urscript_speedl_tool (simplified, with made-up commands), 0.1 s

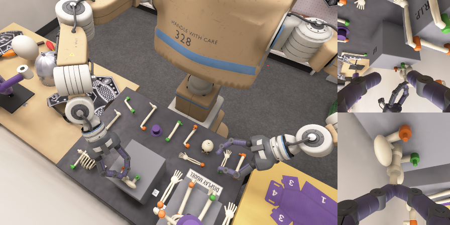R -144 612 147, 34 80 -50, 82 1 57, 0, tips 0 -5 144, 0 6 146. L 155 579 179, -76 65 1, -2 -1 -100, 32, tips 0 25 146, 0 -24 147. Base. Camera 832, 0 86 51, 100 0 0

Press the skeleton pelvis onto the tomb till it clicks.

right: speedl(in_tool([-0.019, -0.029, -0.141, -0.03, -0.07, 0.07]), a=5)
right: rq_move(239)
right: set_thumb([0.000, -0.092, 0.015])
right: set_index([0.000, 0.114, 0.021])
left: speedl(in_tool([0.016, -0.066, 0.177, 0.40, 0.39, 0.70]), a=5)
left: rq_move(179)
left: set_thumb([0.000, 0.000, 0.000])
left: set_index([0.000, 0.000, 0.000])
set_base([0.000, 0.000, 0.00])
